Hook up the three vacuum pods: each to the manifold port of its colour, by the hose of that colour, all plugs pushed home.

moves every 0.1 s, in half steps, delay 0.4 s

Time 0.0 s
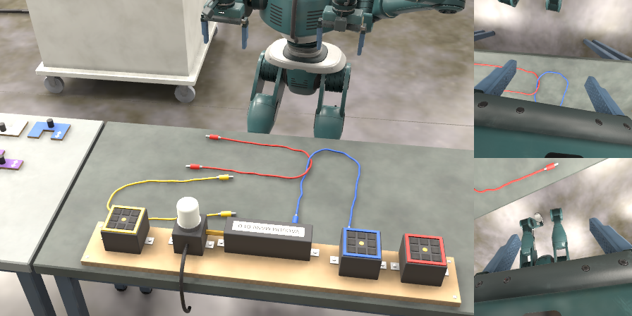C540 R490721642500600500404500529110e438679695 L575725635500600499596500471110e649683637

hold
B504499501
B513497505
B526494510
B539491515
B549488519
B557486522
B562486523
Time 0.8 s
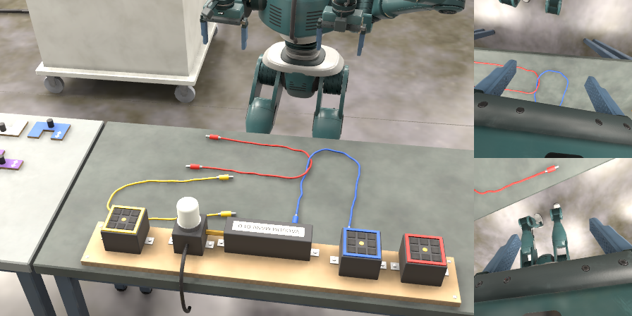C540 R490721640500600500404500528110e437679692 L575724633500600499596500472110e648683636

B563486524
B562486524
B558486522
B550488519
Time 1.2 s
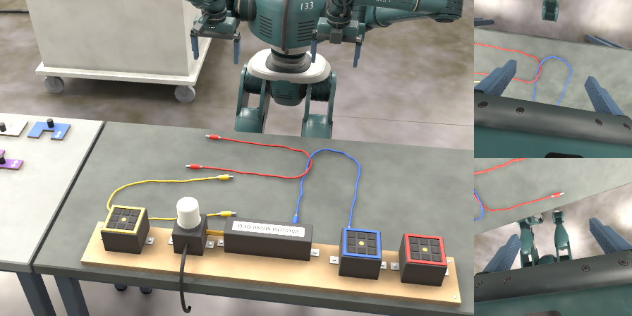C540 R483721616500600500403500522110e429679669 L568725614500600499597500477110e643683624

B540491516
B529494511
B515496506
hold
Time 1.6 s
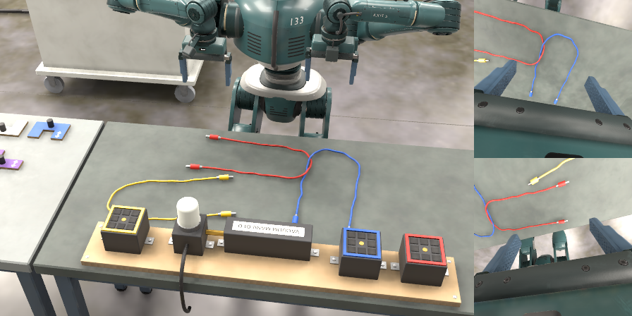C540 R478721591500600500401500516110e420679637 L563725595500600499599500483110e636683607

hold
hold
hold
hold
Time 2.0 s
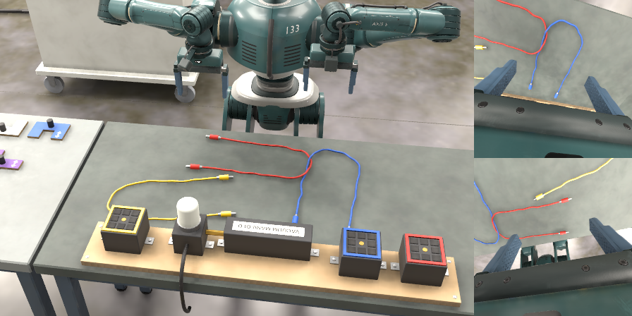C540 R476722576500600500401500513110e416679621 L561725583500600500599500487110e633683598

hold
hold
hold
hold
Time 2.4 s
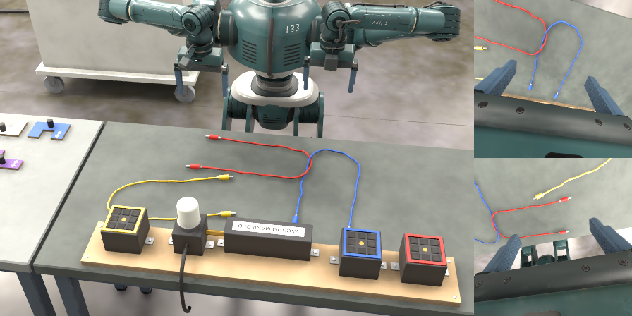C540 R476721577500600500401500513110e416679621 L561725584500600499599500487110e634683598

L497500497499500501500
L494502487496502504500
L487504474491506508500
L480504459487510512500e501504499
L474504443479512516500e503504500
L470502430473516518500e503506500
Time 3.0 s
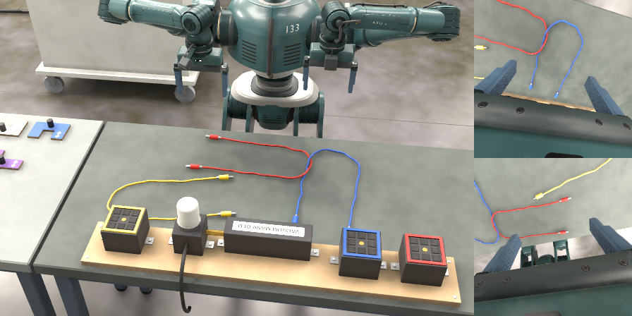C540 R476721577500600500401500513110e416679621 L561725584500600499599500487110e633683598

L469498413466520519500e503510497
L468492400459524517500e503510497
L469488389452530515500e504512496
L472480381444534512500e506514498
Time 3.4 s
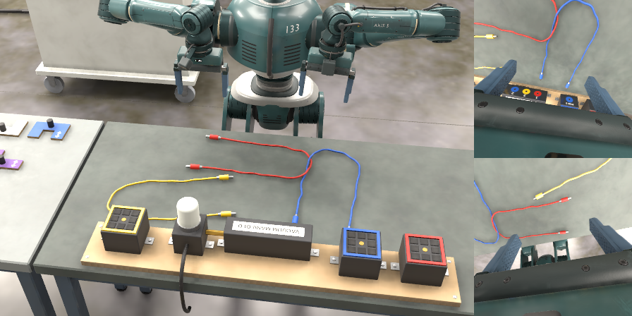C540 R476721577500600500401500513110e416679621 L556726574490599487597507479110e634684598

L475470375437536507500e507512499
L481462373429540501500e506516498
L486454379424542492500e509518498
L492448385416544483500e509520498
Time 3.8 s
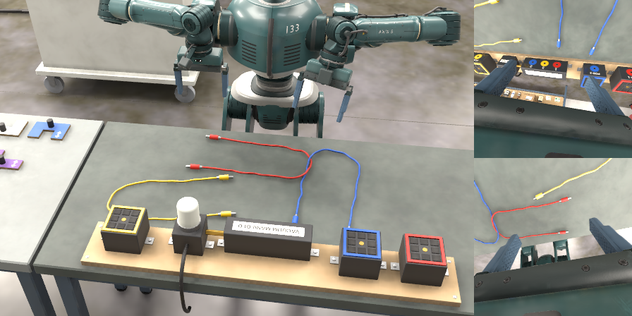C540 R476721577500600500401500513110e416679621 L550724552474589462590508458110e634686597

L492446397412546473500e509520498
L494448415410548465500e507518499
L494454430408548456500e507518499
L493464450408548448500
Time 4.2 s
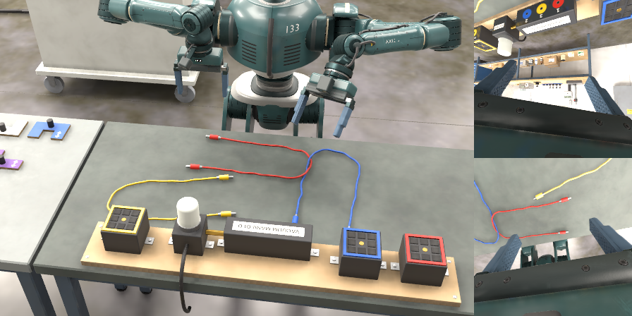C540 R476721577500600500401500513110e416679621 L546716526460562433574478436110e635689596

L490480471409546442500
L488498489410546438500
L487518503416546435500
L488534513419548433500
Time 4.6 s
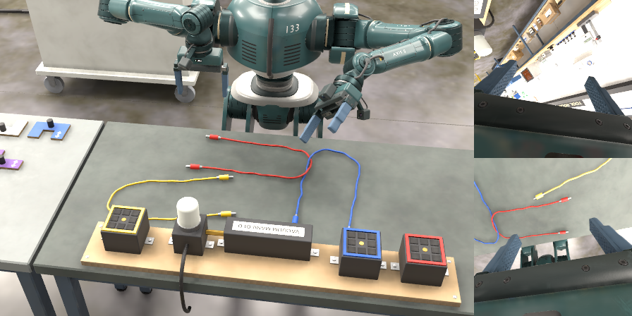C540 R476721577500600500401500513110e416679621 L545707511449531420543429444110e636692596

L491554524425548433500
L495570531432546435500
L502584536437546438500
L509590537444546440500
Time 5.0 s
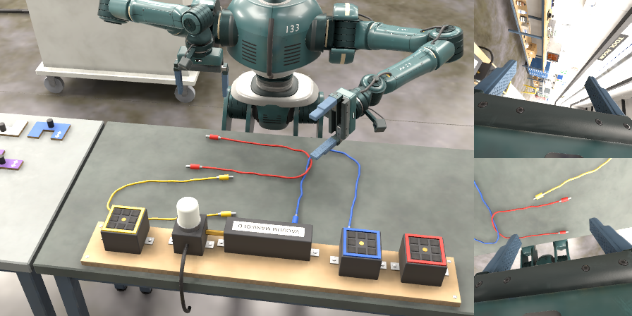C540 R476721577500600500401500513110e416679621 L542707508428510431484401503110e638697595

L517592538452546446500
L522588537459544451500
L526584533467538457500
L528574529475534463500
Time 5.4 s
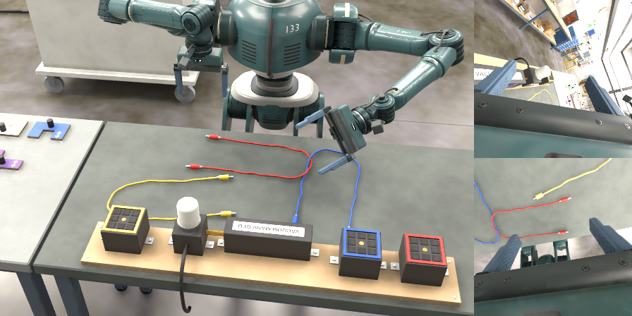C540 R476721577500600500401500513110e416679621 L542722515414519452453432557110e639700595

L527562524481528469500
L523550520484524476500
L517536517490516482500
L511520509495510491500
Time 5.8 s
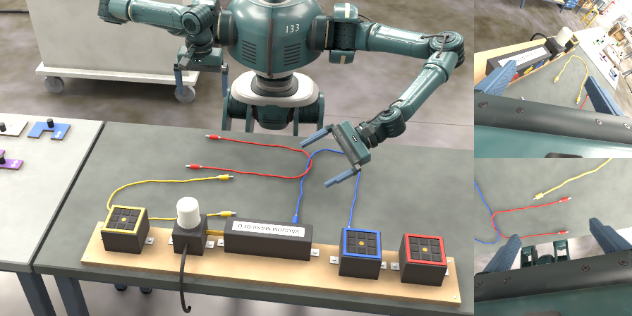C540 R476721577500600500401500513110e416679621 L547741522413539470457469585110e640702596

L504506504
hold
hold
hold
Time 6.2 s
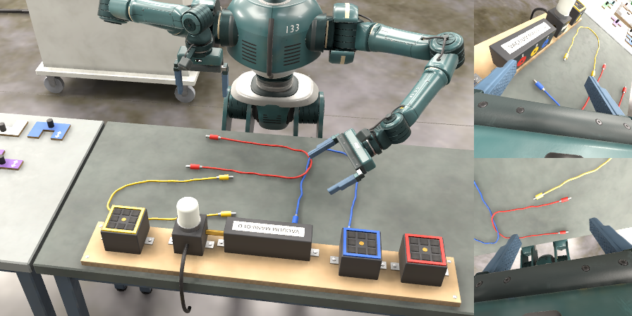C540 R476721577500600500401500513110e416679621 L551750526416550479467483593110e640703596

hold
L507510496502490493460
L516522491504478486460e505488509
L528538489507464478460e504480510
L536548487512454474460e494458508
L533544486510454475460e479440500
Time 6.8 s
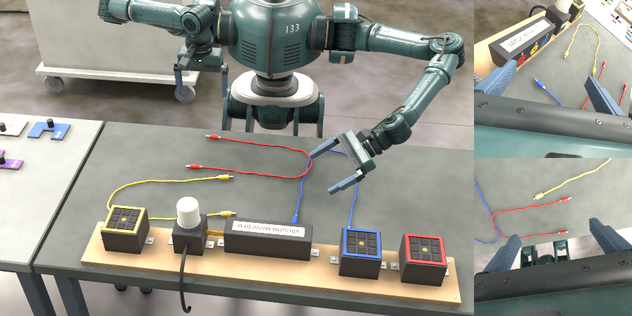C540 R476721577500600500401500513110e416679621 L552751526416551479467484593110e640703596

L529538490510460478460e466436492
L529534493511466479464e469454490
L532538493514464480500e475474487
L535542491514460480500e477488483
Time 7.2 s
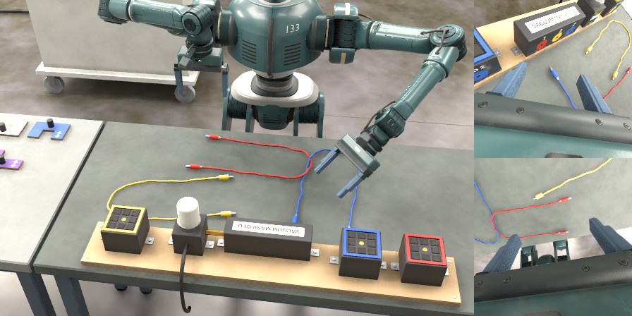C540 R476721577500600500401500513110e416679621 L557758524430563465445486582081e640698598

L537544491516458478500e476496479
L540554491517454477500e475510472
L543564491519454476500e477526467
L536560495514466482500e486538472
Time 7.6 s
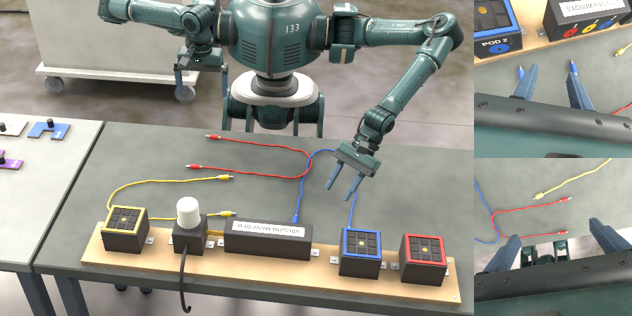C540 R476721577500600500401500513110e416679621 L564766522455576453421490561041e635689596

L524546497508480491500e498538483
L513526499e505526493
L504510499501498499500
hold
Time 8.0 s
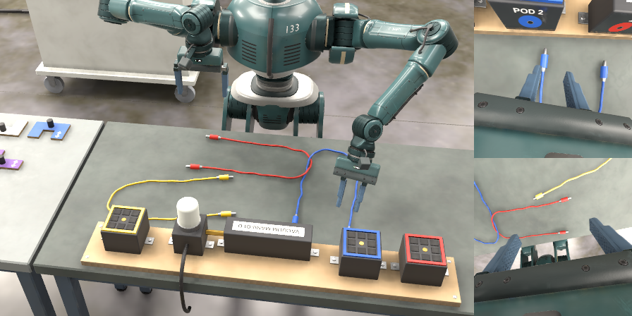C540 R476721577500600500401500513110e416679621 L571776521480586453407498536036e630691590

hold
L496510490e495516491
L493524477500498500492e491530484
L491536468e490546480
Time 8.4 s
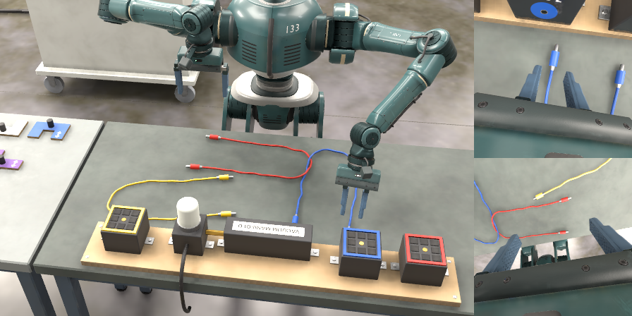C540 R476721577500600500401500513110e416679621 L575783520488588455404501527036e630696588

L489540470e487546479
L494534478e490534485
L497524487e496526493
L498514494e500520497
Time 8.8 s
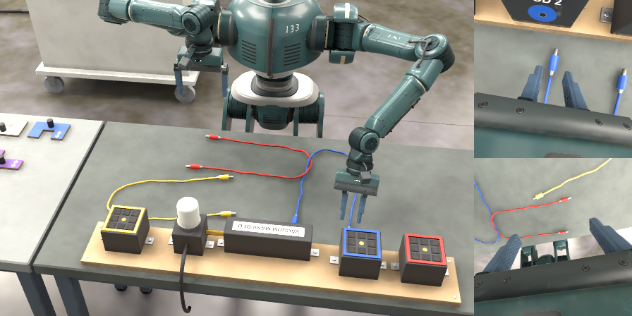C540 R476721577500600500401500513110e416679621 L574786517488588455404501527029e629699586

L499510499e503516500
Le504510502
hold
hold
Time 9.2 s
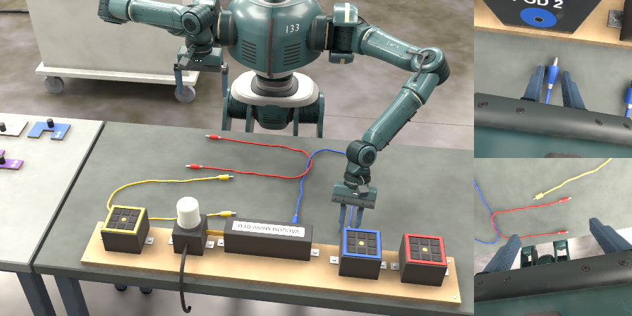C540 R476721577500600500401500513110e416679621 L572792513488588455404501527028e627707583

hold
L500502500
L500504500
L500508500e504512502
L500500500e500500500
hold
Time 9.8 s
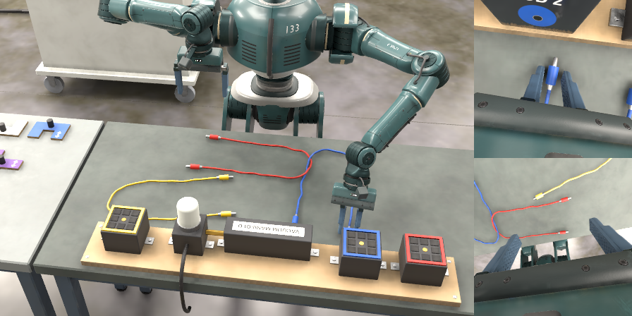C540 R476721577500600500401500513110e416679621 L572793513488588455404501527028e627709583

L500500500
hold
hold
hold
L500500500500500500472
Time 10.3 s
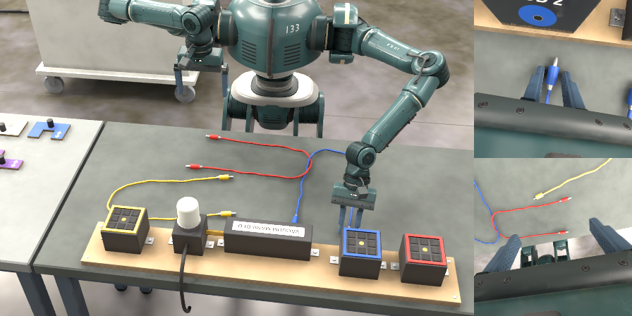C540 R476721577500600500401500513110e416679621 L572793513488588455404501527028e627709583

hold
hold
hold
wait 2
L500498500
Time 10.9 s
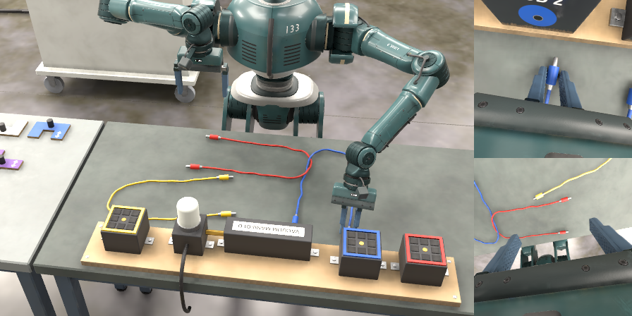C540 R476721577500600500401500513110e416679621 L572793513488588455404501527021e627709583

L501486501e512506508
L503470500e519508513
L513456497500494503500e518494514
L522452491500488503500
L528464489500484500500
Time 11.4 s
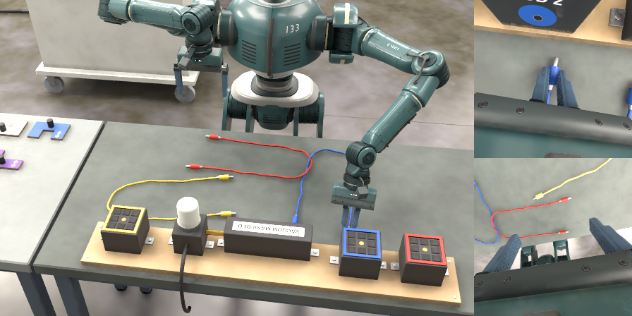C540 R476721577500600500401500513110e416679621 L572793513488588455404501527014e627709583

L526482490500484500500
L517496493500488500500
hold
L500500500
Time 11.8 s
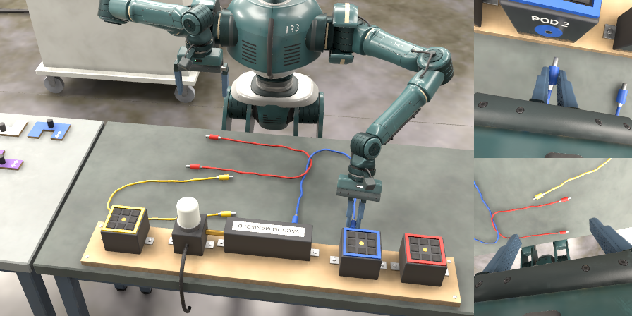C540 R476721577500600500401500513110e416679621 L576784512490588454402500521014e631708586

hold
L500500497
L498500486
L495500473501502499500
L493500468
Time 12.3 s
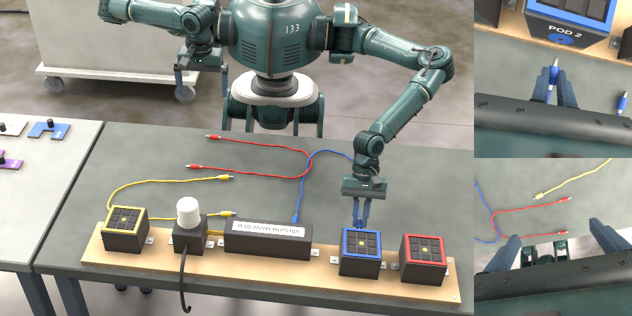C540 R476721577500600500401500513110e416679621 L578783511493588453401500514014e632708587

L493498471
L496498477
L497500484
L498500491
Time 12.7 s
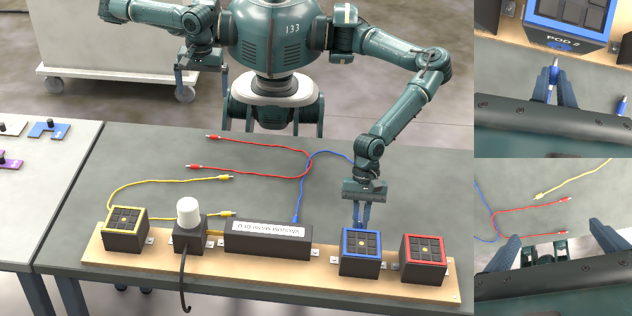C540 R476721577500600500401500513110e416679621 L578783508493588454401500515014e630708585

hold
hold
L498500486497500500500
L496500477496500501500
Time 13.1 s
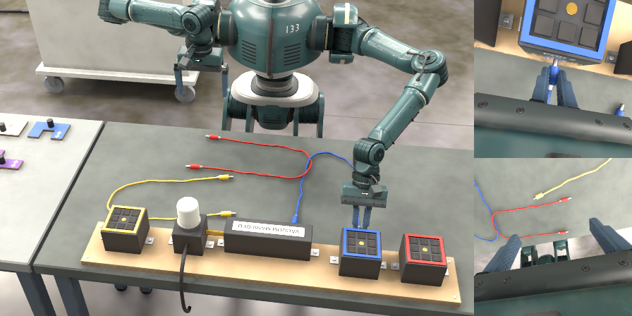C540 R476721577500600500401500513110e416679621 L577783504493589454401500515014e626709583

L495500470494500502500
L495500467
L494498463493502501500
L494498460490500501500
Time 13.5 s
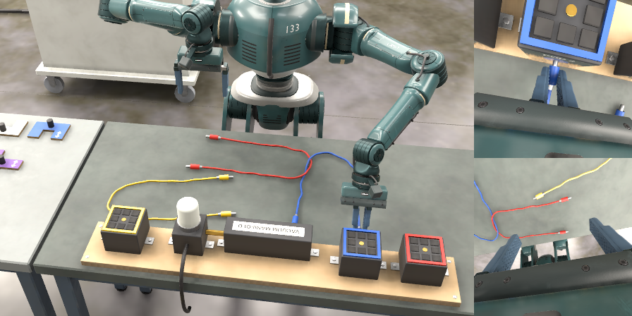C540 R476721578500600500401500513110e416679621 L577783503494589454401501515014e626709582

hold
hold
hold
hold
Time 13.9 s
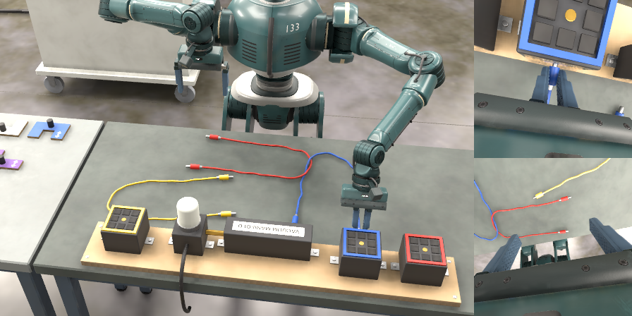C540 R476721578500600500401500513110e416679621 L577783502494589455401501515014e624709581

L496498477491502502500
L497498487494502502500
L498498494497500503500
L499498501499500501500
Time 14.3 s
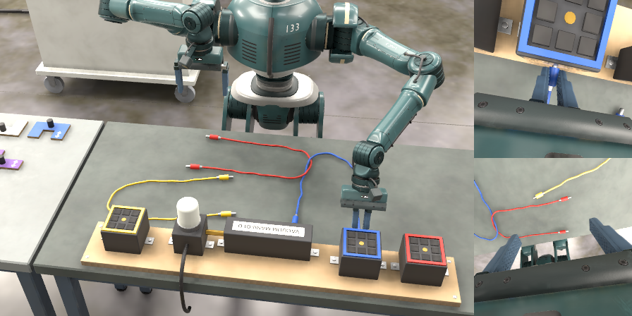C540 R476721578500600500401500513110e416679621 L577783501494589455401501515014e624710581

hold
hold
L499498501
hold
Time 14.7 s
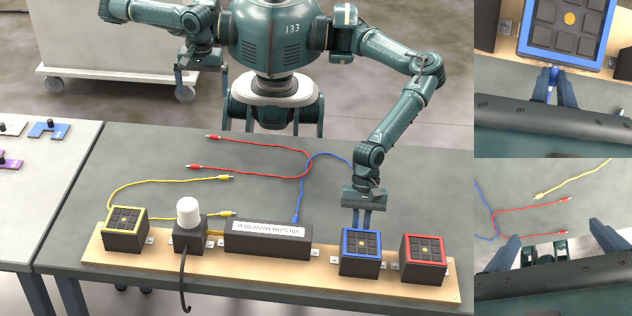C540 R476721577500600500401500513110e416679621 L577783501494589454401501515014e625709581

L499498501
L498498494
L497498487497500500500
L496498480496500501500
L496496474493500501500
L495496470
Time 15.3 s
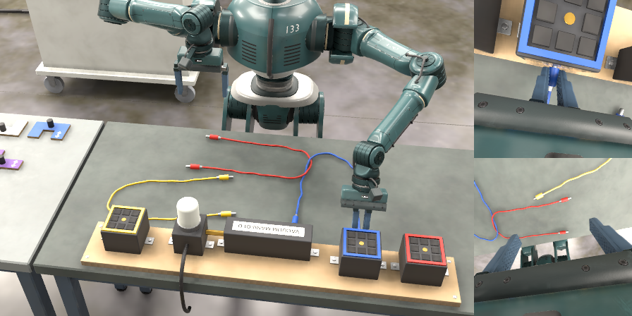C540 R476721577500600500401500513110e416679621 L577783501494589454401501515014e625709582

L494496466491500502500
L495496464487500503500
L495496464484500503500e496496498
hold
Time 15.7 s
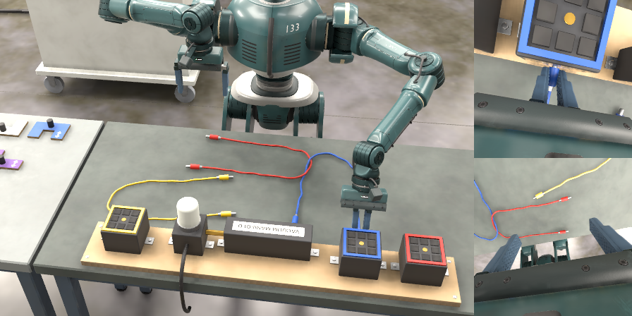C540 R476721578500600500401500513110e416679621 L577783501494589454401501515014e624710581

L495496467493498501500
L495496470497500500500
L495496470499502501500
L493498468494506502500
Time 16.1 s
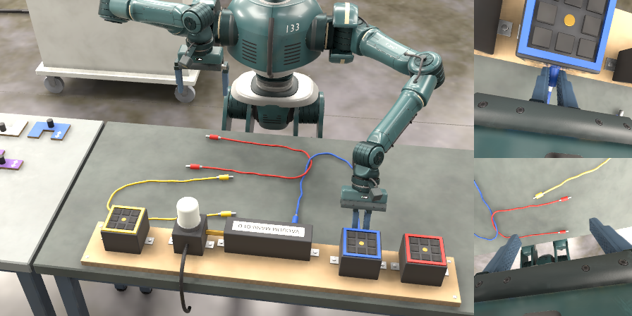C540 R476721578500600500401500513110e416679621 L577783500494588452401501515014e624710581

L493498468490506504500
L493498468487502503500
L495498470
L496498480491500502500
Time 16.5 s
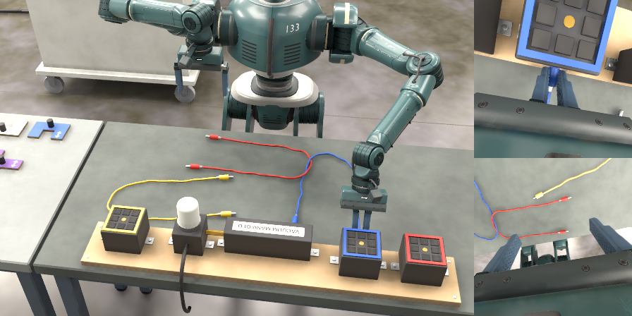C540 R476721578500600500401500513110e416679621 L577783500494589456401501515014e623709580

L498498491496500501500
L500498500
L500498506499502501500
L498498507
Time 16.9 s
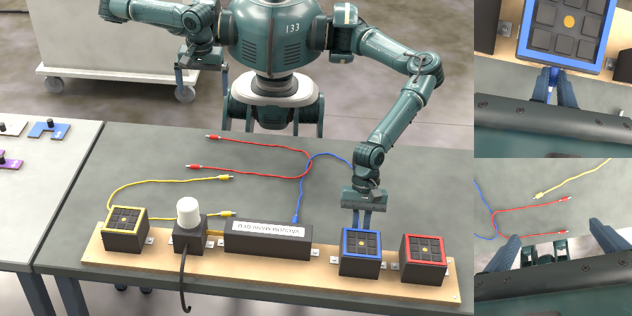C540 R476721578500600500401500513110e416679621 L577783500494589454401501515014e623709581

hold
hold
L500498503500500500500
hold
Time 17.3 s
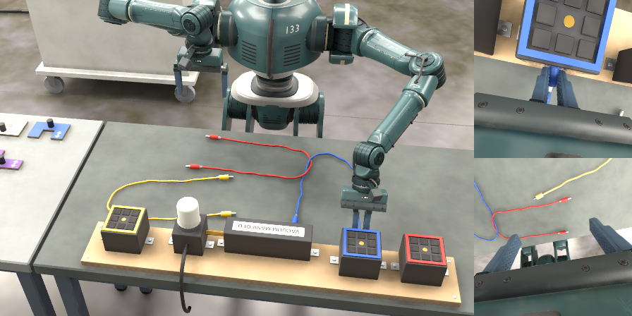C540 R476721577500600500401500513110e416679621 L577783500493588453401501515014e625709581

hold
hold
L500500500
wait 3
L501500501500500500522
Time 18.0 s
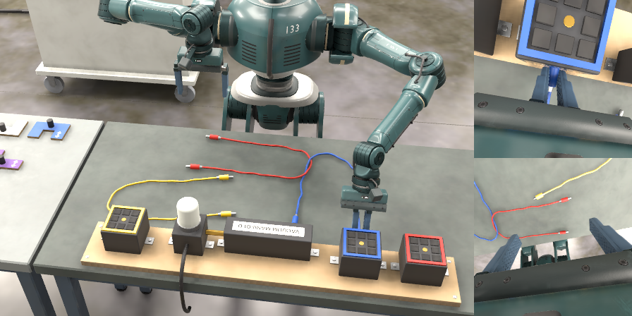C540 R476721577500600500401500513110e416679621 L577783500493588453401501515014e625709581

hold
hold
L500500500
hold
hold
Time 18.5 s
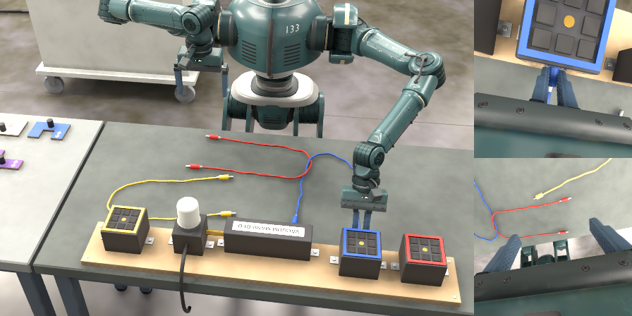C540 R476721577500600500401500513110e416679621 L577783500493588453401500515016e625709581

L500496503
L502482511
L501464523
L495446534
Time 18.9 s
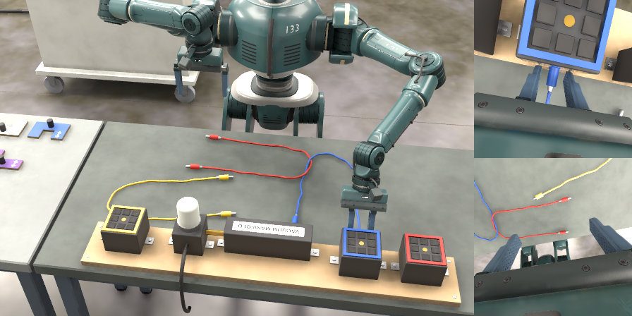C540 R476721577500600500401500513110e416679621 L577783500493588453401500515036e625709581

L480442544501502499500
L454466557501504499500
L428494566
L414514568500504500500e471488483
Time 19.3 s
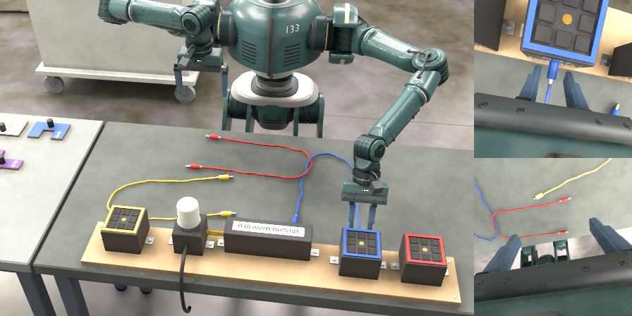C540 R476721577500600500401500513110e416679621 L577779503493588453401501515036e627707583

L409520569500506500500
L411522568503506500500
L414524566503504500500
L427532556500504500500
